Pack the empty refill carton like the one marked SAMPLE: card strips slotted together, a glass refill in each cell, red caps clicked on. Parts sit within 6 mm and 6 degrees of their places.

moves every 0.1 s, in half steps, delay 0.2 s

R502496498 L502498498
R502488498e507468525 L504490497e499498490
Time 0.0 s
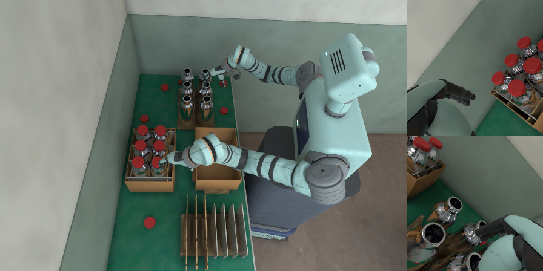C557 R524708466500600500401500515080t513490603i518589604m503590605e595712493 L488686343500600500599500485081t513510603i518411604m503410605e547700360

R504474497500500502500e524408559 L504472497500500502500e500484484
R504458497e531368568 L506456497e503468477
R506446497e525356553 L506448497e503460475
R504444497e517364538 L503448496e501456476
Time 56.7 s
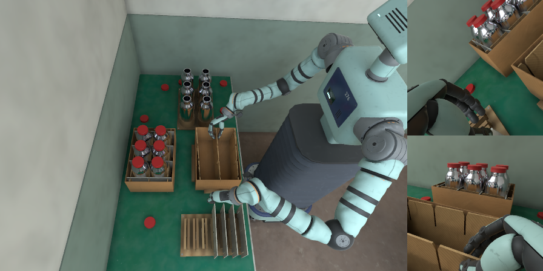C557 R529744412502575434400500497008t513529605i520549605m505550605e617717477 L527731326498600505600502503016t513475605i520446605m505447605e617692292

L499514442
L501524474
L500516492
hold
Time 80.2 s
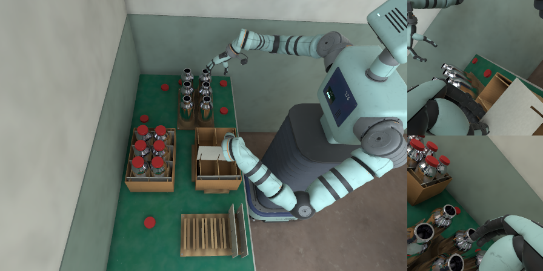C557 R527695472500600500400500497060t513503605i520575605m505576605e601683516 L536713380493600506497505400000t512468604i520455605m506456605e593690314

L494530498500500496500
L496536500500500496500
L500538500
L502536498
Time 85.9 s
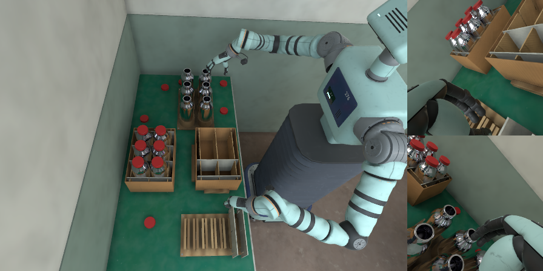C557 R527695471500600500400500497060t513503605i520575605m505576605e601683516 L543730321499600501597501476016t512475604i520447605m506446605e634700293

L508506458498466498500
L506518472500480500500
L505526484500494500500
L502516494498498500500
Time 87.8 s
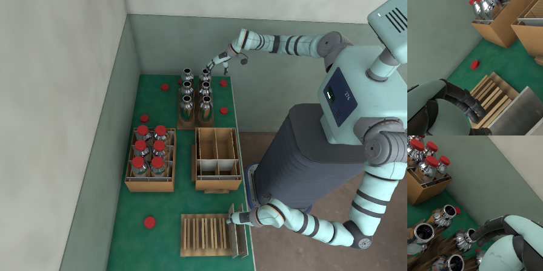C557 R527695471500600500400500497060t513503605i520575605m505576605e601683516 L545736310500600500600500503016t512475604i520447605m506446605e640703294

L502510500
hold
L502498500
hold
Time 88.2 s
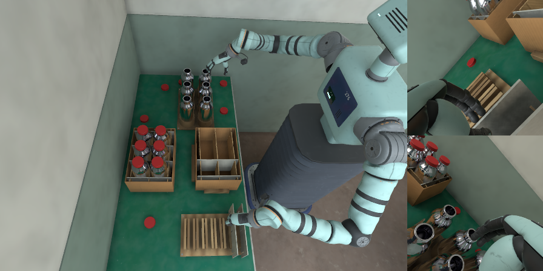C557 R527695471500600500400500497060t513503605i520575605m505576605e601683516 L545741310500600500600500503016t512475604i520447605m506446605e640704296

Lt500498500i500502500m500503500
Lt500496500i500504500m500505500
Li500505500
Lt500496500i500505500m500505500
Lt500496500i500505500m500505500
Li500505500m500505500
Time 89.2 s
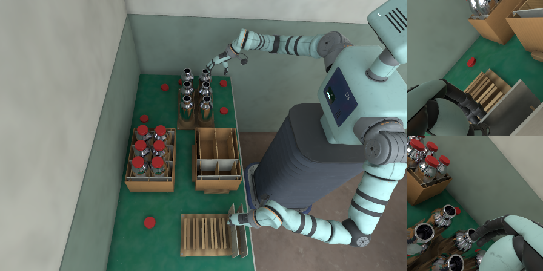C557 R527695471500600500400500497060t513503605i520575605m505576605e601683516 L545741310500600500600500503001t512469604i520455606m506455606e640704296

hold
Lt501492498i499504499m500504499
hold
hold
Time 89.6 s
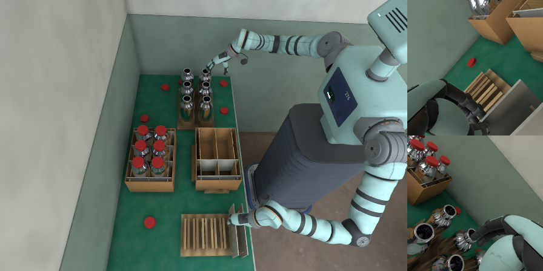C557 R527695471500600500400500497060t513503605i520575605m505576605e601683516 L545741310500600500600500503000t513468604i520456605m505456605e640704296

hold
L502478500
L502456500
L502438500
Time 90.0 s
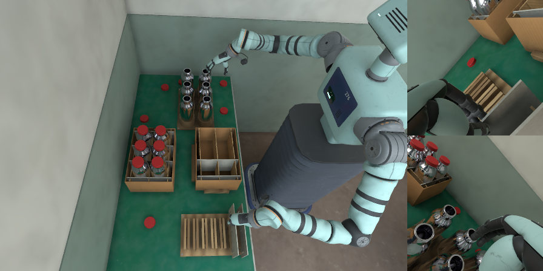C557 R527695471500600500400500497060t513503605i520575605m505576605e601683516 L545741310500600500600500503000t513468604i520456606m506456606e640704296

L500426500
L500412500
L502402500
L502406508e469466478
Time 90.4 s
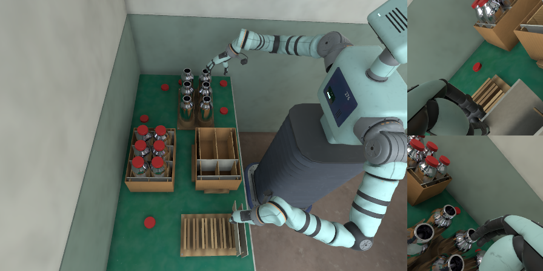C557 R527695471500600500400500497060t513503605i520575605m505576605e601683516 L545729310500600500600500503000t513468604i520456606m506456606e638700292

L499418516502502500500e467472484
L498446532502514500500e468478490
L495472548500528500500e470488500
L495486560500534500500e469498510
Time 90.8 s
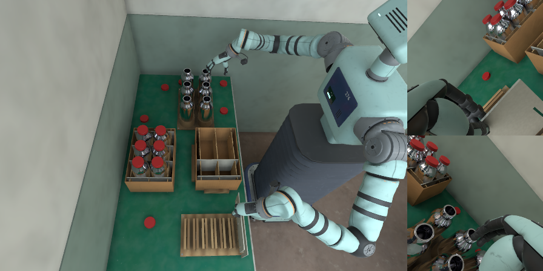C557 R527695471500600500400500497060t513503605i520575605m505576605e601683516 L545709312499600500600501503000t513468604i520456606m506456606e632693287

L494494568500536500500e467504516
L494498570500536500500e465506518
L494498570502534500500e465506520
L494498568502534500500t500493498m499504498e463506522
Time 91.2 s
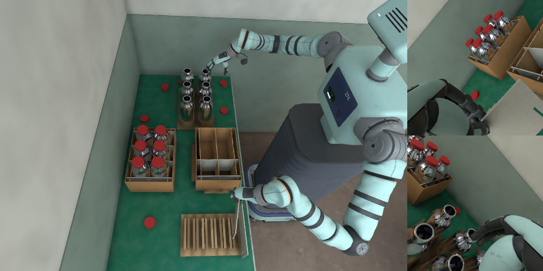C557 R527695471500600500400500497060t513503605i520575605m505576605e601683516 L543706324500600499598500479000t513468604i520456606m506456606e626692288

L494498568502536500500e461506526
L494498568500536500500e460506528
L494498570500534500500
L494498570502534500500
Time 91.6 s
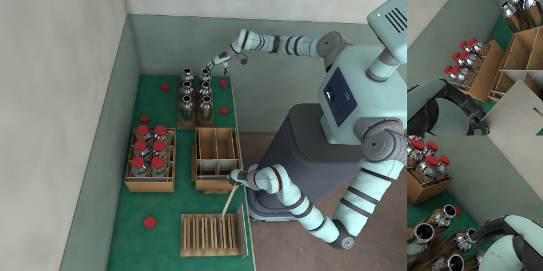C557 R527695471500600500400500497060t513503605i520575605m505576605e601683516 L541706340500600500588500453000t512468605i520456606m505456606e618693293

L494498568502534500500
L494498568502534500500
L492496568500534500500e458504544
L494496568500534500500
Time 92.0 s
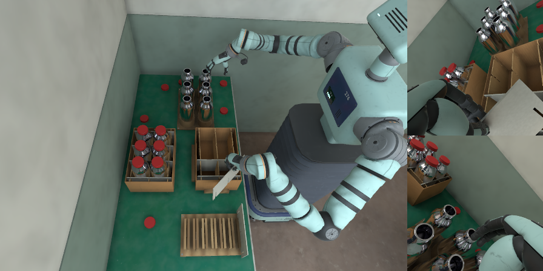C557 R527695471500600500400500497060t513503605i520575605m505576605e601683516 L540707355500600500573500431000t512468605i520456606m505456606e608693299

L494498570502536500500
L494498568502536502500
L494496568500534502500
L494496568500534500500
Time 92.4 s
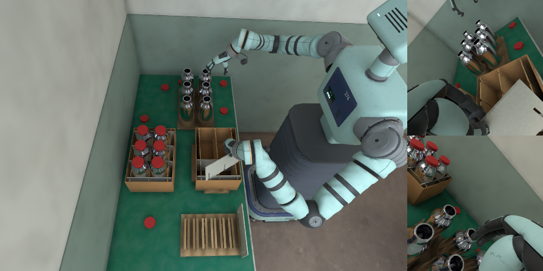C557 R527695472500600500400500497060t513503605i520575605m505576605e601683516 L538707371501600500551500414000t512468605i520456606m505456606e599693309

L494498568502534500500e465494558
L494498568502534502500e466494562
L494498564500532502500e467486558
L497496554500528500500e473486551
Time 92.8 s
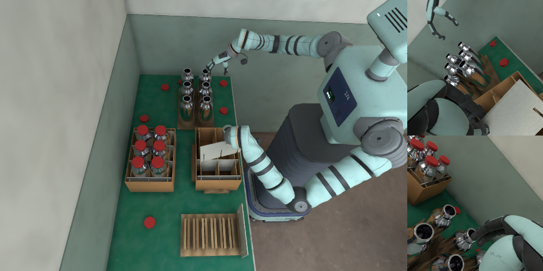C557 R527695472500600500400500497060t513503605i520575605m505576605e601683516 L536707387501600500526500404000t512468605i520456606m505456606e590691320

L498496542502522500500
L501496522502512502500
L502496504
hold
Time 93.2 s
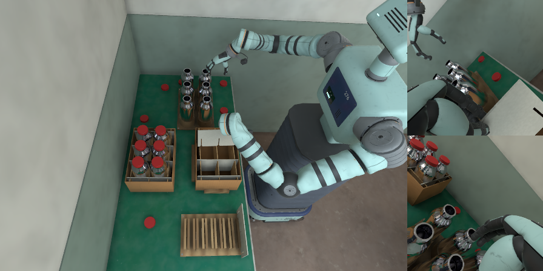C557 R527695472500600500400500497060t513503605i520575605m505576605e601683516 L534707399501600500504500400000t512468605i520456606m505456606e584688331

hold
hold
L502498498
hold
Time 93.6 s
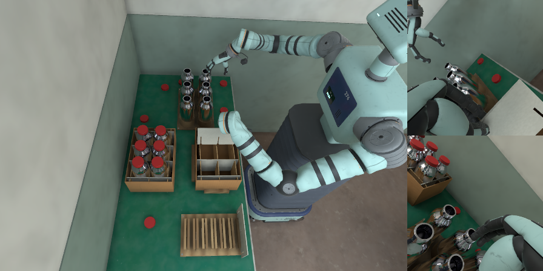C557 R527695472500600500400500497060t513503605i520575605m505576605e601683516 L534707400500600500503500400000t512468605i520456606m505456606e584688332

L502498496
hold
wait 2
L508512496508500508500
L512524497515500515500
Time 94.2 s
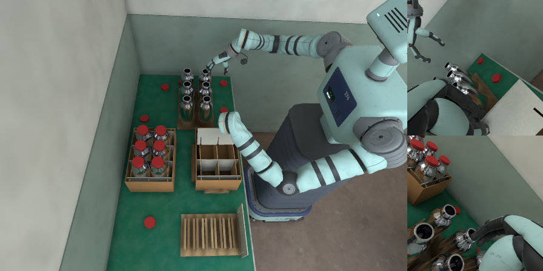C557 R527695472500600500400500497060t513503605i520575605m505576605e601683516 L534707400500600500503500400000t512468605i520456606m505456606e584688332

L512520497511498511500
L508516496
L506516498500500500500
L502516500500500498500
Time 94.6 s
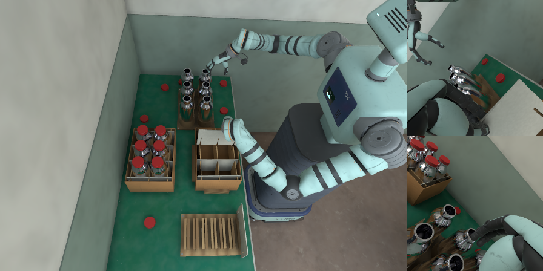C557 R527695472500600500400500497060t513503605i520575605m505576605e601683516 L536712400493599508504508400000t512468605i520456606m505456606e590694330

L496522500500500494500
L494530498500500492500t500494498i500503499m500505497
L496540498
L500548498
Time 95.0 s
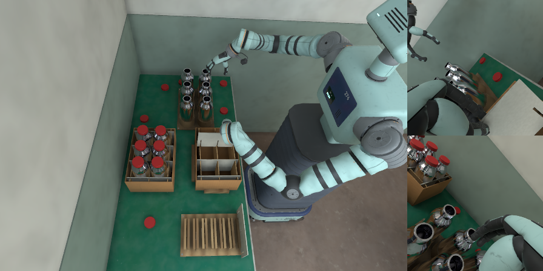C557 R527695472500600500400500497060t513503605i520575605m505576605e601683516 L535717400496600508504508400000t512468605i520456606m505456606e591696331

L502548498
L502544498
L502542498
L502540498
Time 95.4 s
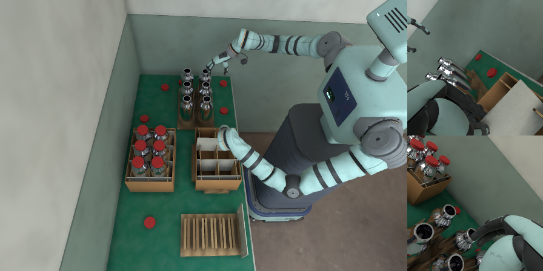C557 R527695472500600500400500497060t513503605i520575605m505576605e601683516 L535728400497600508504508400000t512468605i521457606m506457605e593699333

L502540498
L504538500
L504530498
L502522498
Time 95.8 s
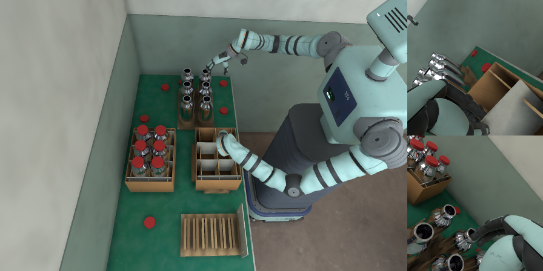C557 R527695472500600500400500497060t513503605i520575605m505576605e601683516 L535738400497600508504508400000t512468605i521457606m506457605e596702335

L502510498
hold
hold
Lm499503498
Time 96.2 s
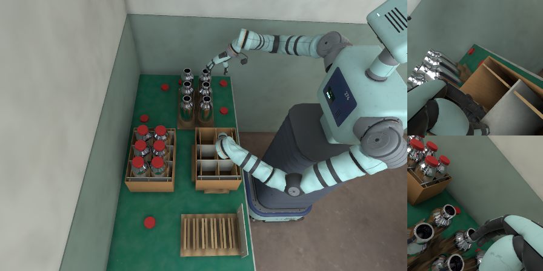C557 R527695472500600500400500497060t513503605i520575605m505576605e601683516 L535742400497600508504508400000t512468605i521457606m506457605e597703336

Lt500497499i499501499m500502499
Lt500501500i500499500m501500500
Lm500499500
Lt500502500i500498500m500498500
Lt500502500i500497500m500498500
Lt500503500i500496500m500497500
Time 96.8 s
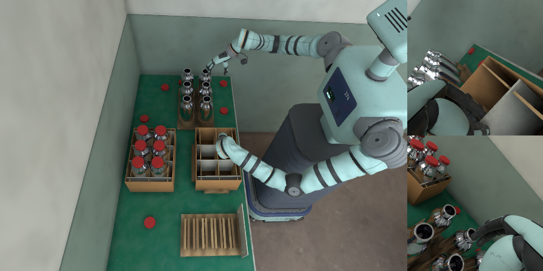C557 R527695472500600500400500497060t513503605i520575605m505576605e601683516 L535742399497600508504508400001t512470605i520456606m506456605e597703336

Lt500506500i500492500m500492500
Lt501504500
hold
hold
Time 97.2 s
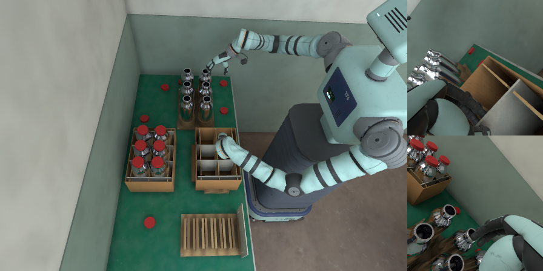C557 R527695472500600500400500497060t513503605i520575605m505576605e601683516 L535743399497600508504508400008t512473605i520451605m506452605e597703336

hold
hold
L502482498e498498506
L502458498
L505446490500496500500
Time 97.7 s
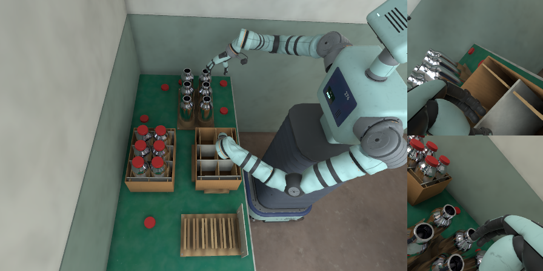C557 R527695472500600500400500497060t513503605i520575605m505576605e601683516 L535742399497600508504508400016t513475605i520447605m506447605e597703336

L507450474500488498500
L511466455500478498500
L515484439500472498500
L518494431500468498500
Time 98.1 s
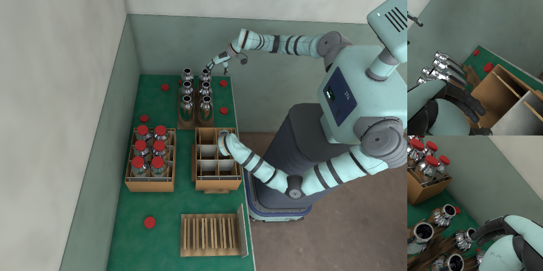C557 R527695472500600500400500497060t513503605i520575605m505576605e601683516 L535733397497600508509508401016t513475605i520447605m506447605e597702332

L516498429498466498500
L516498431498466498500e546516461
L516498431500466498500e548516465
L516498431498466498500e546510463
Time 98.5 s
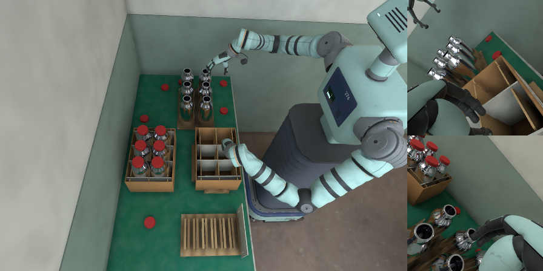C557 R527695472500600500400500497060t513503605i520575605m505576605e601683516 L538731383496600506532507406016t513475605i520447605m506447605e606705321

L518496431498466498500e544506464
L518496431500466498500e546506468
L516498431500466498500
L516498431498464498500
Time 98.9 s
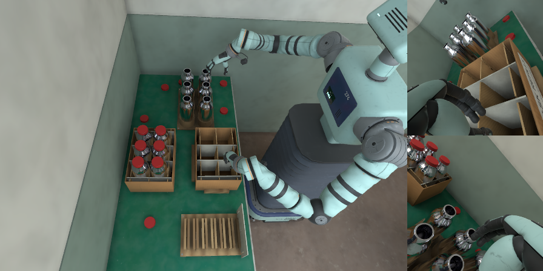C557 R527695472500600500400500497060t513503605i520575605m505576605e601683516 L542731367496600504556506418016t513475605i520447605m506447605e617708312

L518498431498466498500
L518498433498466498500
L516496433498466498500e539502486
L516496431498466498500e539502490
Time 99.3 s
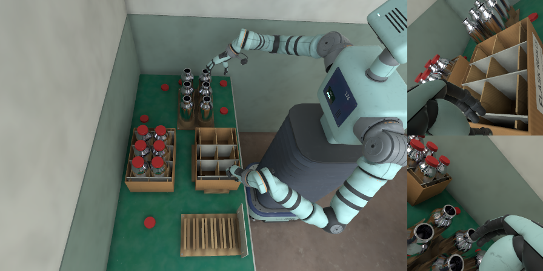C557 R527695472500600500400500497060t513503605i520575605m505576605e601683516 L545731351497600503577505436016t513475605i520447605m506447605e627708306

L516498433498466498500
L516498433498466498500
L518496431498464498500
L518498431498464498500
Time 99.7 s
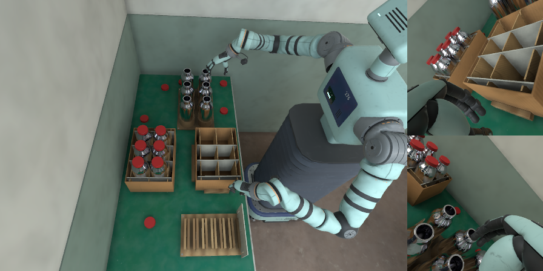C557 R527695471500600500400500497060t513503605i520575605m505576605e601683516 L549731336498600502591503458016t513475605i520447605m506447605e636708302

L516498431498466498500
L516500435498466498500e524502501
L515504439498466498500e522506507
L513512455498474500500
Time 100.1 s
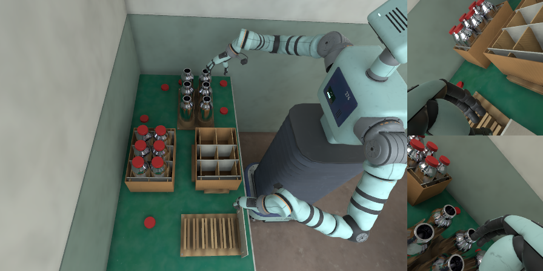C557 R527695471500600500400500497060t513503605i520575605m505576605e601683516 L552730320499600501599501484016t513475605i520447605m506447605e644707300

L507524474498488500500
L505522488
hold
hold
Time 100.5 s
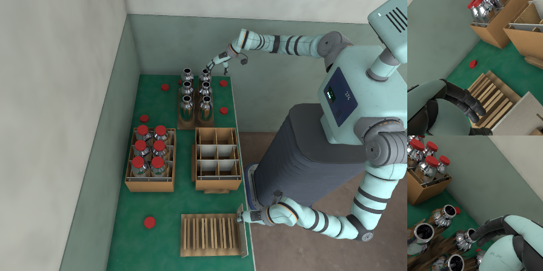C557 R527695471500600500400500497060t513503605i520575605m505576605e601683516 L554734310500600500600500503016t513475605i520447605m506447605e648709301

hold
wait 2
L500496504
hold
hold
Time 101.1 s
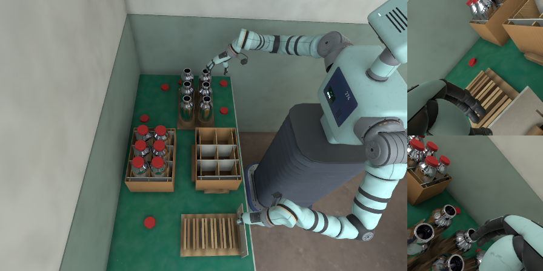C557 R527695471500600500400500497060t513503605i520575605m505576605e601683516 L555735310500600500600500503016t513475605i520447605m506447605e649709301

L502498500
L502510500
L504522500
L504524500
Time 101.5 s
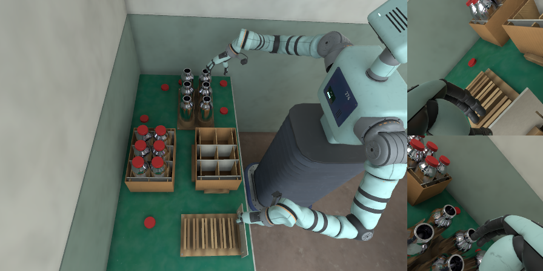C557 R527695471500600500400500497060t513503605i520575605m505576605e601683516 L554736310500600500600500503016t513475605i520447605m506447605e648709301

L502520500
L502510500
hold
L502498500
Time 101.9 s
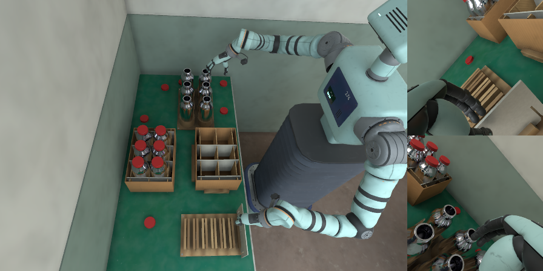C557 R527695471500600500400500497060t513503605i520575605m505576605e601683516 L554741310500600500600500503016t513475605i520447605m506447605e649710303

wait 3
Lt500494500i500505500m499505500
hold
Lt500494500i500506500m500506500
Lt500495500i500506500m500506500
Lt500495500i500506500m500505500
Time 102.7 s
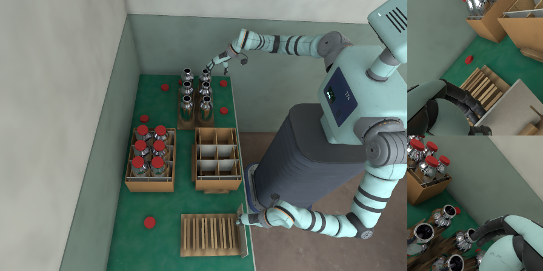C557 R527695471500600500400500497060t513503605i520575605m505576605e601683516 L554741310500600500600500503009t513472605i520450606m505450606e650710303

Lt500495500i499506500m500505500
Lt500497499i499502499m500501499
Lt500493497i499503498m500503498
Li499502498
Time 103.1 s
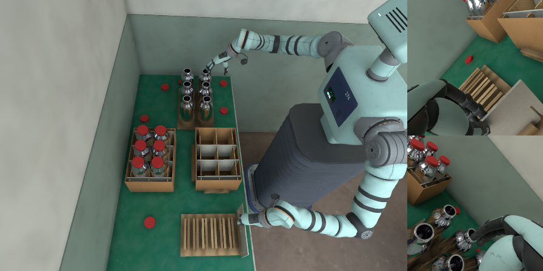C557 R527695471500600500400500497060t513503605i520575605m505576605e601683516 L554741310500600500600500503000t513468605i521455606m505455606e650710303

Lt501492497i500501499
Li500500499m500501499
L502486500i500500499
L502468500
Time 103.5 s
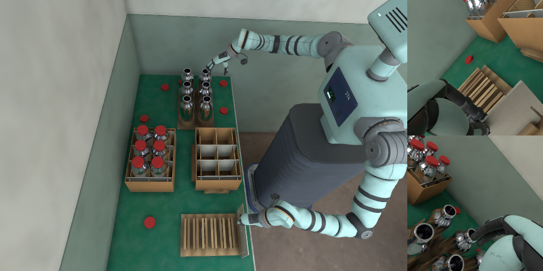C557 R527695471500600500400500497060t513503605i520575605m505576605e601683516 L554741310500600500600500503000t513468605i520457606m506456605e650710303

L502450500
L502434500
L502418500
L500404500502498500500e468476470
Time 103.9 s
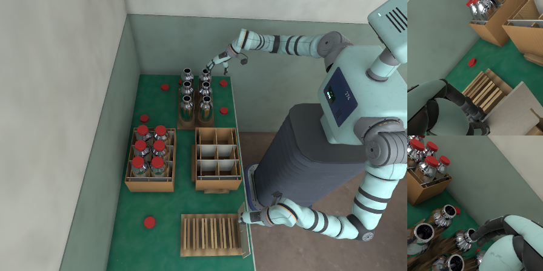C557 R527695471500600500400500497060t513503605i520575605m505576605e601683516 L555733310500600500600500503000t513468605i520457606m506455605e649709301

L500402504502500500500e462472468
L499408514500502500500e458466468
L496430532500510500500
L491460554500524500500
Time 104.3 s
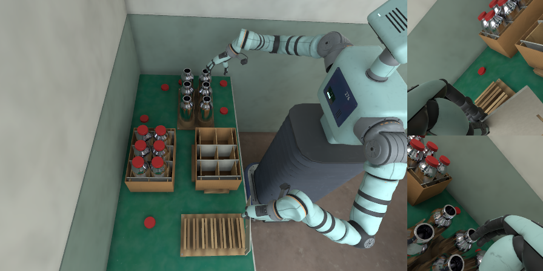C557 R527695471500600500400500497060t513503605i520575605m505576605e601683516 L554713311499600500600501503000t512468604i520457606m506455605e642703295

L488482569500532500500
L486492579500534500500e455504516
L485498585502536500500e453508523
L485498585502536500500e453508525
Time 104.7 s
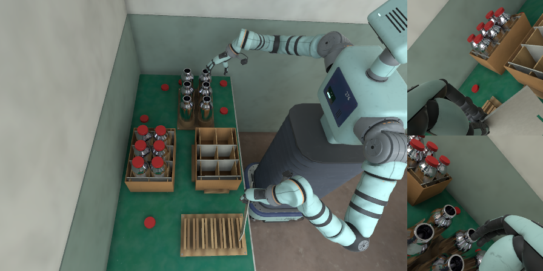C557 R527695471500600500400500497060t513503605i520575605m505576605e601683516 L552706324499600499599501485000t512468604i520457606m506455605e633699292

L487498585502536500500e450506529
L487498585500536500500e450506533
L485498583500536500500e450504537
L485498585502536500500e450502539
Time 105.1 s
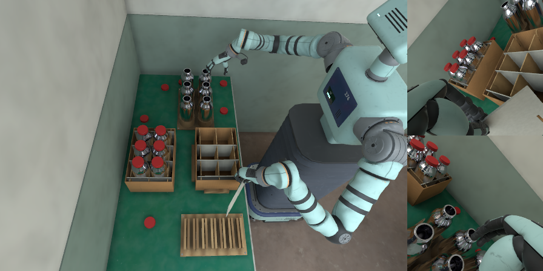C557 R527695471500600500400500497060t513503605i520575605m505576605e601683516 L548706343500600500591500458000t512468604i520457606m506455605e623700297

L485498585502534500500e450502541
L487498583502534500500e451502545
L487498583502534500500e453500549
L485498583502534502500e453496551
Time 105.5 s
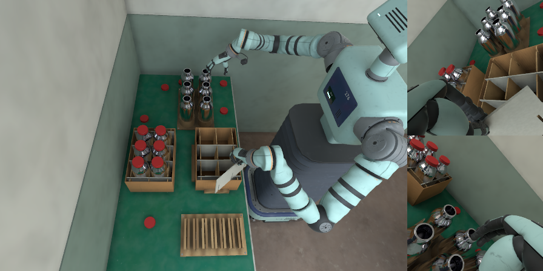C557 R527695471500600500400500497060t513503605i520575605m505576605e601683516 L544706362500600500576500435000t512468604i520457606m506455605e611700306

L485498583502536502500e453494553
L487498581500536500500e455492558
L487496581500534500500
L485496583502534500500
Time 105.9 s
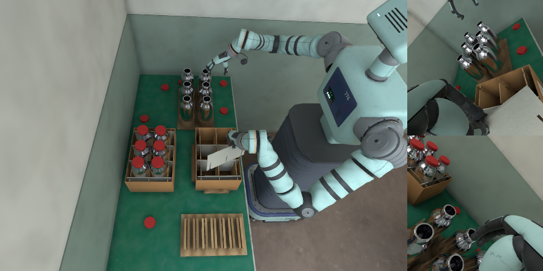C557 R527695472500600500400500497060t513503605i520575605m505576605e601683516 L541707381500600500556500417000t512468604i520457606m506455605e600700317

L485498583502534502500
L487498583502534502500
L487498581502534502500
L487498581502534502500e461460560
